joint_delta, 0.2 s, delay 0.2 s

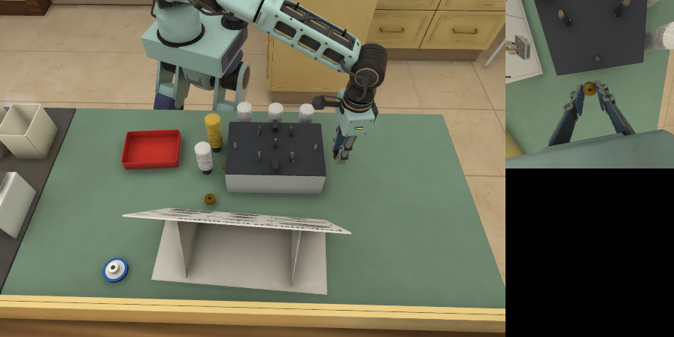R joints -44 59 50 70 -45 70 -23, 243 578 112, 0 0 -100, -89 -46 0, 27. Torso joints 349. Camera 838 583 858, -51 -22 -83, -39 92 0

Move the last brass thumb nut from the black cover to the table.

R443538408413557479926488
